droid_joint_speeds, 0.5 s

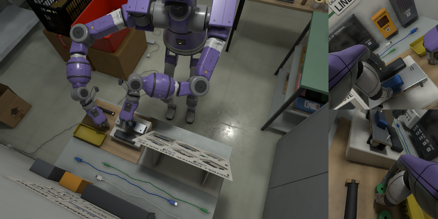R joints 97 66 -96 80 120 -39 -58, 522 -334 25, 0 0 -100, 63 78 0, 11, tips 17 28 124, 16 64 126, 7 45 63, -11 43 56. L joints 85 -6 -68 84 18 -90 62, 526 -172 134, 7 -2 -100, -98 18 -7, 38, tips 15 -20 124, 24 -73 125, 6 -73 125, -10 -40 66. Torso joints 431. Base. Camera 887 151 1086, -43 -15 -89, -22 97 -6

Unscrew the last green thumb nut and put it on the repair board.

[0.06, 0.04, -0.06, 0.08, -0.11, 0.06, 0.23, 0.86, -0.001, -0.024, 0.006, -0.003, 0.025, 0.007, 0.000, 0.000, 0.000, 0.000, 0.000, 0.000, 0.03, 0.03, -0.15, -0.06, 0.05, 0.10, 0.11, 0.60, 0.000, 0.000, 0.000, 0.000, 0.000, 0.000, 0.000, 0.000, 0.000, 0.000, 0.000, 0.000, 0.001, 0.000, 0.000, 0.000]
